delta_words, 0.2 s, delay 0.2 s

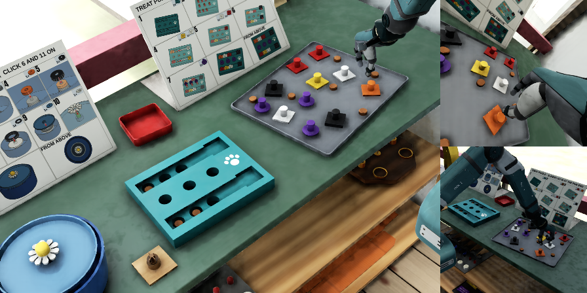R 297 899 1222, 0 100 -1, -26 1 97, 17, tips 15 24 124, 15 69 125, 6 44 74. Camera 1785, -6 68 73, 100 9 0

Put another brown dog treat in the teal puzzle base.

R right 39 down 12 away 37 cw 4 close 1t500500500i500500500m500500500
